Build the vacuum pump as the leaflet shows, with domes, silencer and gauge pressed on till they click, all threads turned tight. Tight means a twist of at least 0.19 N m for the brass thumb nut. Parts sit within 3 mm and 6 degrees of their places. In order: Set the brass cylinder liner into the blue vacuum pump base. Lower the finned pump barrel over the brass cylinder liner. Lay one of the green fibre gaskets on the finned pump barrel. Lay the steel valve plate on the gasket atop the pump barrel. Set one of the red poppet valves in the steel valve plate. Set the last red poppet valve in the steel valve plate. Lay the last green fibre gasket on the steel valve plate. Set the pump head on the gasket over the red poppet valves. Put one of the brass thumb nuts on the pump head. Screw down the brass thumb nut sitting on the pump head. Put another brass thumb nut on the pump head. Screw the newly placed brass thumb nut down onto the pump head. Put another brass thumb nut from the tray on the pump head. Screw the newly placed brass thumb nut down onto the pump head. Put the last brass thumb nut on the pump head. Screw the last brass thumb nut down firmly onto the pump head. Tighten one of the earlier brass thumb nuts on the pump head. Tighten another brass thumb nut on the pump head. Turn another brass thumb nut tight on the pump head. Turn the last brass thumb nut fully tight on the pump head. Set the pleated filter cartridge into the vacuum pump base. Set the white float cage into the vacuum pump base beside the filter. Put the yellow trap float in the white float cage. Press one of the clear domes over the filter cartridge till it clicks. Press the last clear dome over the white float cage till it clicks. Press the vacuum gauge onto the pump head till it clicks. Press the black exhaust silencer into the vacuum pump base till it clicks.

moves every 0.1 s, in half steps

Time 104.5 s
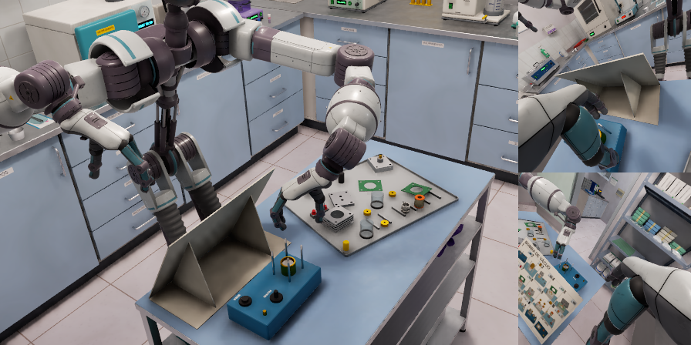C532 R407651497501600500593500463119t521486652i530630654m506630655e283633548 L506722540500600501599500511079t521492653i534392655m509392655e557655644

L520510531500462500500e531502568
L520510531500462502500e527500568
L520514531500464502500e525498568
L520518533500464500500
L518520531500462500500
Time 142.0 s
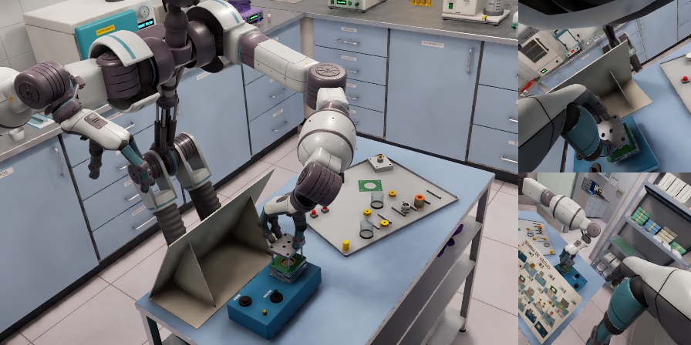C532 R407651497500600500593500463119t521486652i530630654m506630655e283633547 L495724522499600500582501443045t518474653i534411655m509406655e532656611

L500508502
L498506500
L500508500
L500508500
L500508502
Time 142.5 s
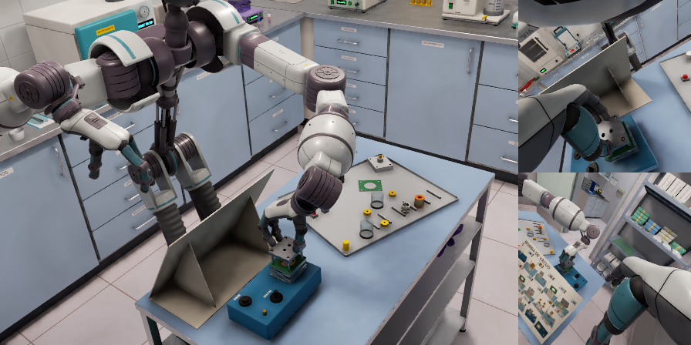C532 R407651497500600500593500463119t521486652i530630654m506630655e283633547 L495726522499600500582501443045t518474653i534411655m509406655e531658611

L500508502
L500506500
L500506500
L500496500
hold
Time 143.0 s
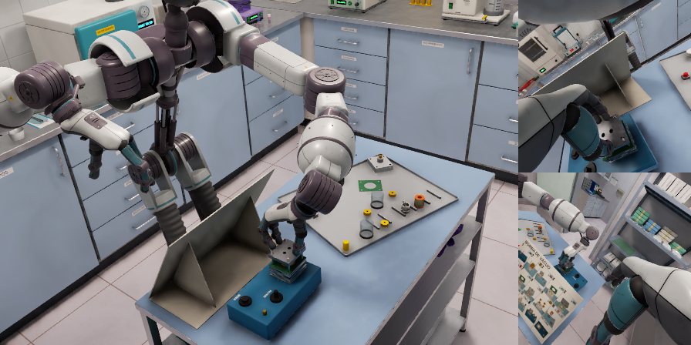C532 R407651497500600500593500463119t521486652i530630654m506630655e283633547 L495728522499600500582501443045t518474653i534411655m509406655e531659611

hold
hold
hold
hold
L500498500
L500498500500498502500
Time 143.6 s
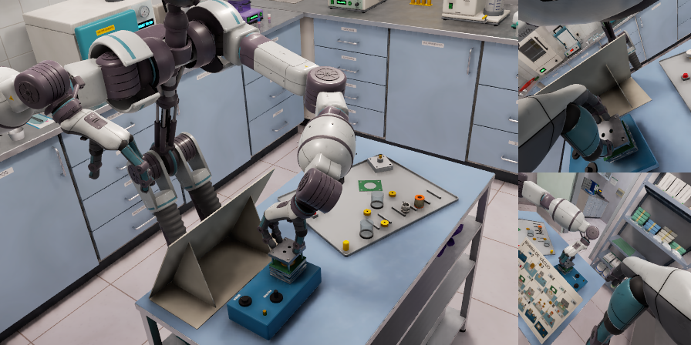C532 R407651497500600500593500463119t521486652i530630654m506630655e283633547 L495728522499600500582501443045t518474653i534411655m509406655e531659611

L500500500
L500504500
L498506500
L498508500
L500508500
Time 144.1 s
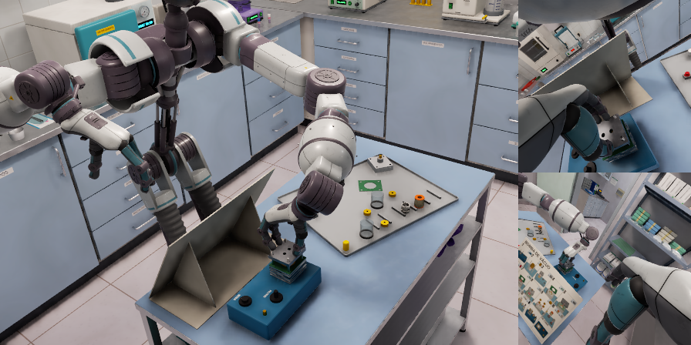C532 R407651497500600500593500463119t521486652i530630654m506630655e283633547 L495729522498600500583501444045t518474653i534411655m509406655e531660611

L500508502
L500506502
L500506500
L500508500
L498508500
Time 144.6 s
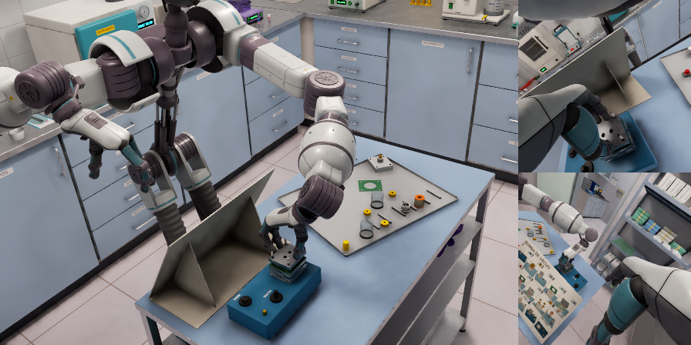C532 R407651497500600500593500463119t521486652i530630654m506630655e283633547 L495733522498600500583501444045t518474653i534411655m509406655e530662611

L500506500
L500506500
L500508500
L500508500
L500504500
